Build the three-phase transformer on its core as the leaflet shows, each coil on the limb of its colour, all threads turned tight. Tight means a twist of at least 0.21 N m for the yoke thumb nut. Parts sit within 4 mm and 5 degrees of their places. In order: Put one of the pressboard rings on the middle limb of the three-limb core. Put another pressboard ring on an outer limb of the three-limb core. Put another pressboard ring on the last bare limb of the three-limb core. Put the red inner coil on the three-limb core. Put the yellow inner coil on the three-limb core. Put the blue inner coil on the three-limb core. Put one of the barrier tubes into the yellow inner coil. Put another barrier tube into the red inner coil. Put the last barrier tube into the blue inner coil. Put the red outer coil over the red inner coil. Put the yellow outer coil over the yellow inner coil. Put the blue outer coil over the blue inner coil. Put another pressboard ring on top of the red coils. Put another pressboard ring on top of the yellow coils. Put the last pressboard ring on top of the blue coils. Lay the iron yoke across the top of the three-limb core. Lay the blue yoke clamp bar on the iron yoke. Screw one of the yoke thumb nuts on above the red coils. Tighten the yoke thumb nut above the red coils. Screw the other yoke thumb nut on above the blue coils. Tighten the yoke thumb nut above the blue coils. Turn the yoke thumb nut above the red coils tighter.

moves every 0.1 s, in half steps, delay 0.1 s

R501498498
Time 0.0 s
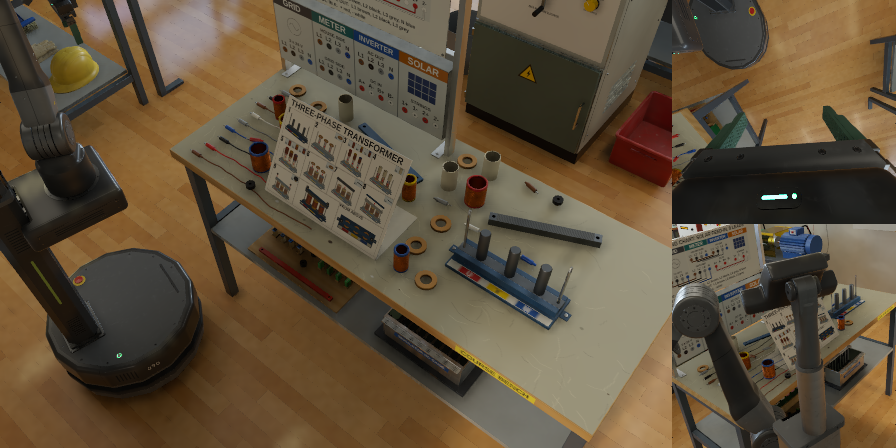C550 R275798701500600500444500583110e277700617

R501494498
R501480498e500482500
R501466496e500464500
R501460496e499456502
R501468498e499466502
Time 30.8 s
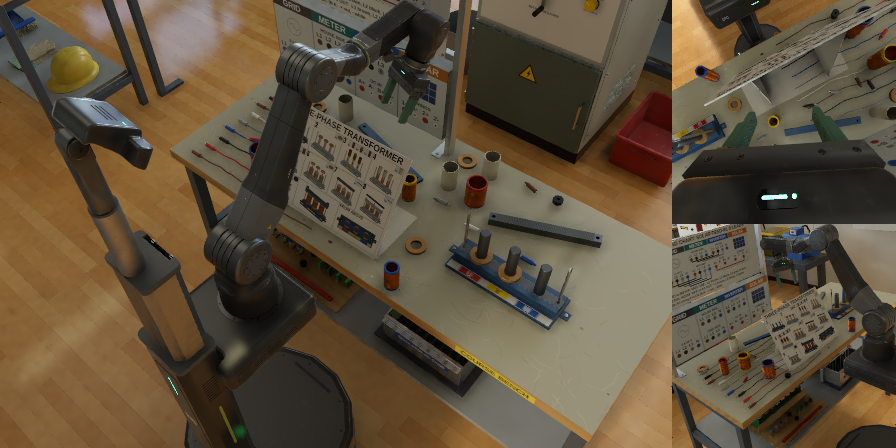C550 R522784576464591478449500586080e473714530

R473502535503462497500
R473502535503462497500
R473504535501462499500
R473502535501462499500
R475502537501462499500
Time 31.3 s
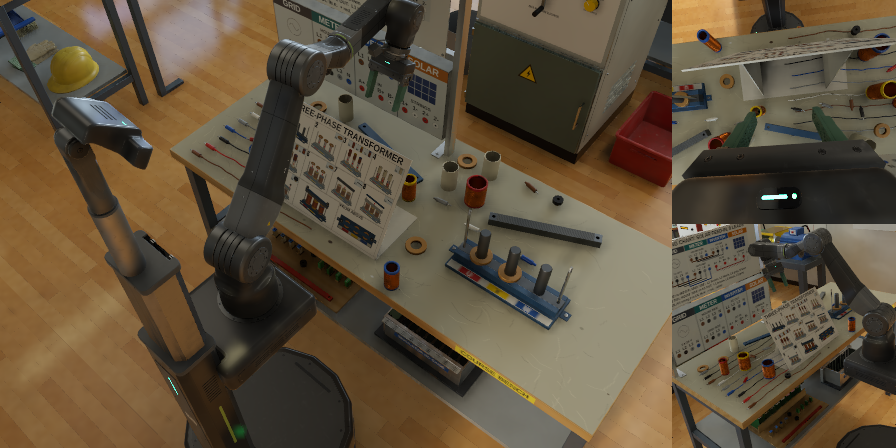C550 R515785587475592469422500562080e467716538

R475502537501462499500
R475504537500462500500
R473502535500462500500
R473502535500462500500
R475502537500464500500
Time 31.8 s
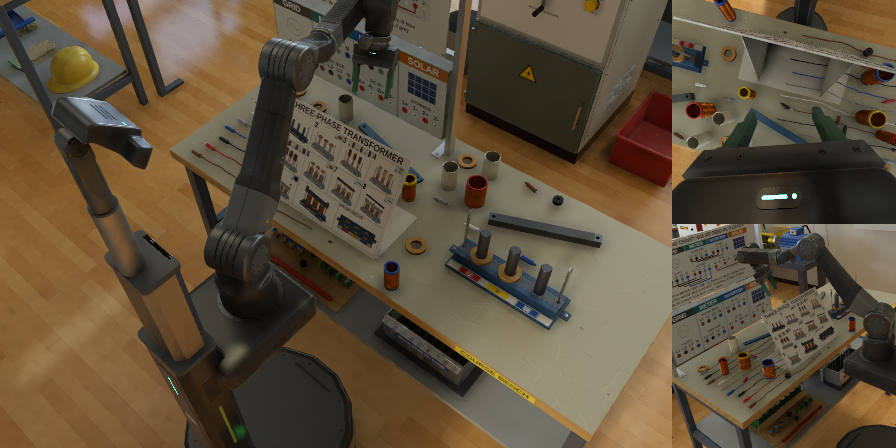C550 R508786597488592463405500530080e461720545

R475504537500464500500
R476502535500462500500
R476502535497462500500
R475502537497462500500
R476502538497462500500
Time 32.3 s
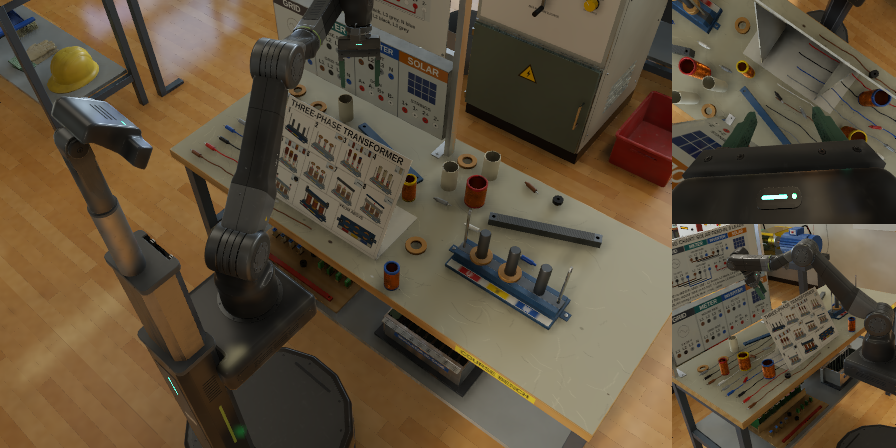C550 R502787608502591460400500495080e455724552

R476502535497462500500
R476502535496462499500
R476502535496462499500
R478502537496462499500
R478500537496462496500
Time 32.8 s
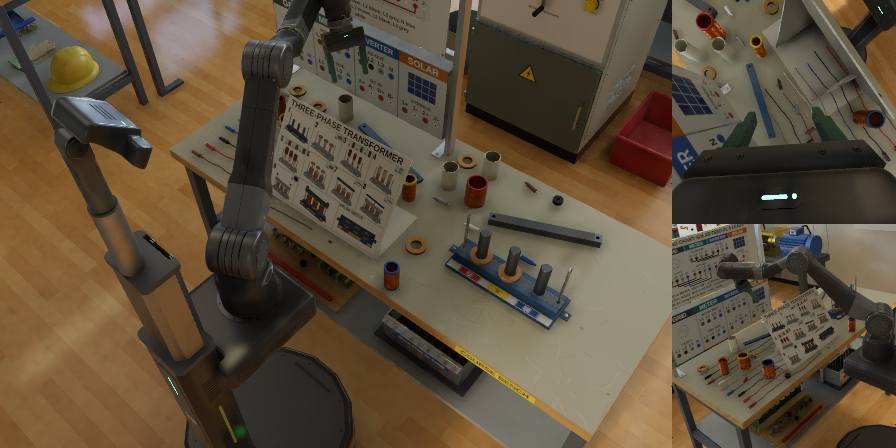C550 R495788619517590459408499460080e448730559

R478502537494464494500
R478500537494464494500
R478502537491464494500
R478500537493462493500
R479502535494466494500
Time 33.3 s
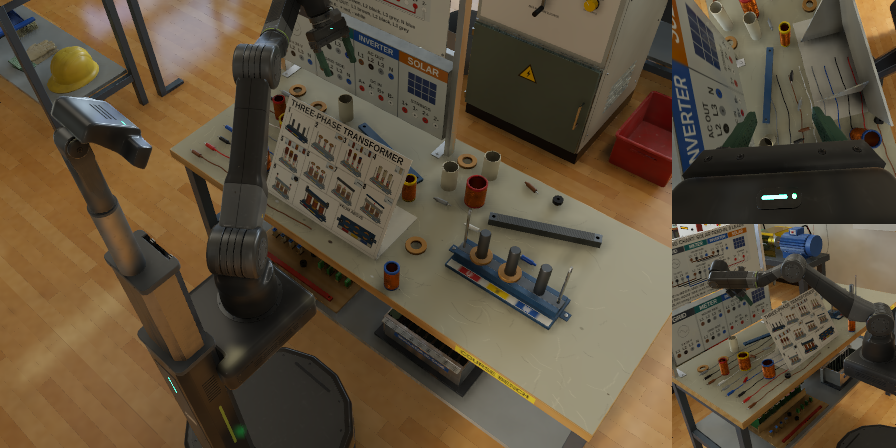C550 R489788630535586463427500431080e441736564

R489498520499478496500
hold
hold
hold
hold
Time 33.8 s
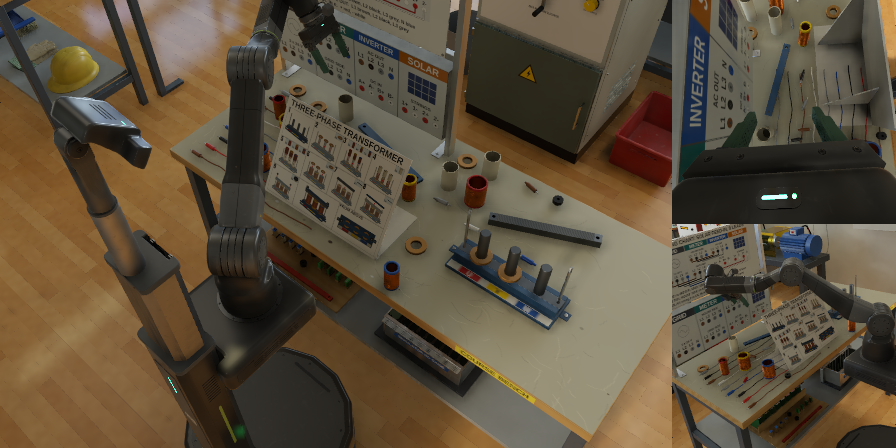C550 R487788634542584467437500422080e439736565

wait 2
R501498496
hold
R500498494
R500498494
hold
R496498507499492499500
R485500524499476499500
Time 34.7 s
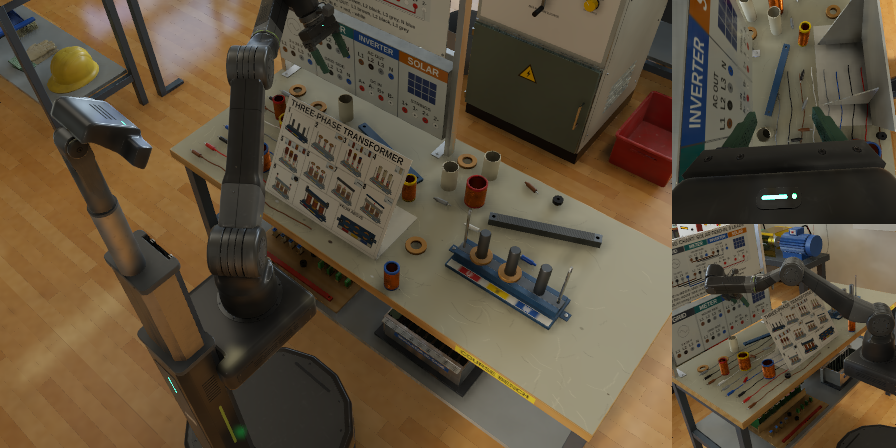C550 R487788635543584467439500421080e438736565

R476502538499466499500
R473502541499462499500
R475502543500462500500
R475502543501462499500
R475502543501462499500
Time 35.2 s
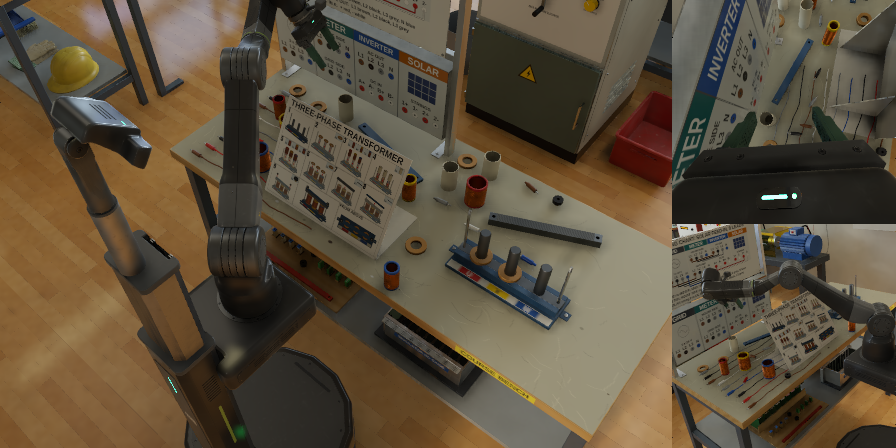C550 R480789647552584483469500405080e432738566

R473502541500460500500
R472502543501460501500
R472504543501462501500
R472512543500462500500
R472522543501462499500
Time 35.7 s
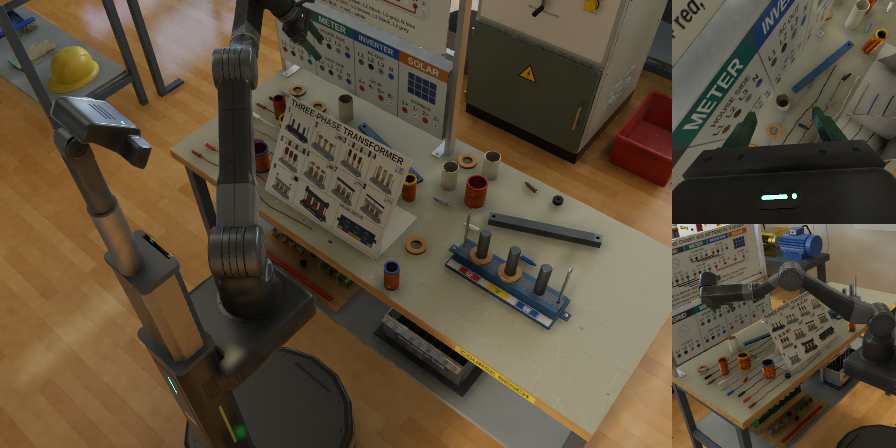C550 R474791658555584500501499400080e428738567

R473540541501464499500
R475564537501466501500
R480586528501472501500
R489600514501484501500
R494608503500494500500
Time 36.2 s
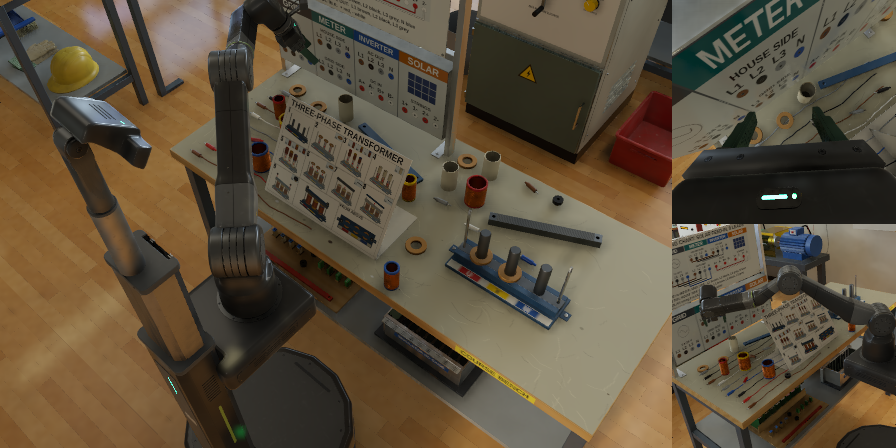C550 R467808668552584516531500405080e426742569

R499608499
R499606499
R500602497
R500586497
R500560497
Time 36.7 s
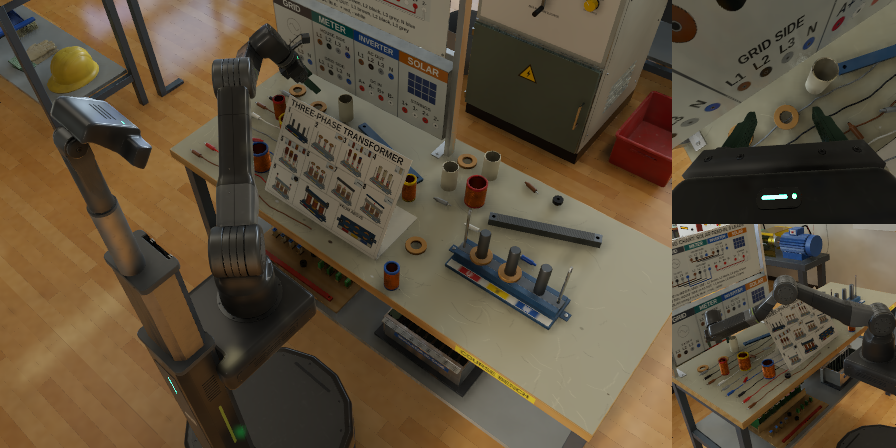C550 R467837668552584517532499405080e426754575

R500534497
R501512496
hold
hold
hold
